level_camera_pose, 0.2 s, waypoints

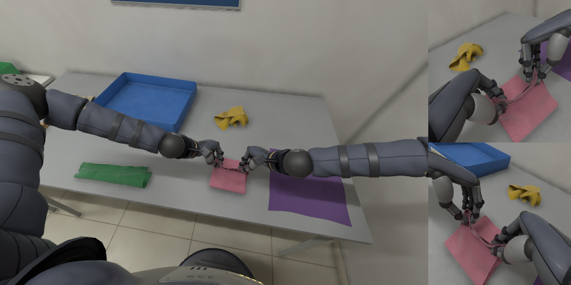R 105 552 314, -40 91 -8, -18 0 98, 0, tips 16 38 125, 22 51 126, 4 52 127, -13 47 121, -28 49 110. L 15 553 332, 35 91 -20, -50 0 -87, 0, tips 16 -42 122, 21 -55 124, 5 -57 124, -13 -52 121, -28 -54 109. Base. Head 10 52. Camera 642, 0 79 61, 100 0 0
R526638329460591492482500598000t500500500i500500500m500500500r500500500l500500500 L504638333535591480450500413000t500500500i500500500m500500500r500500500l500500500 B500500500 E500500

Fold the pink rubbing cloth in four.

R527640333462591483485512598000t501521492i498486495m501492496r500501500l500501500 L504640338530591471452488413000t501490496i499507497m499502499
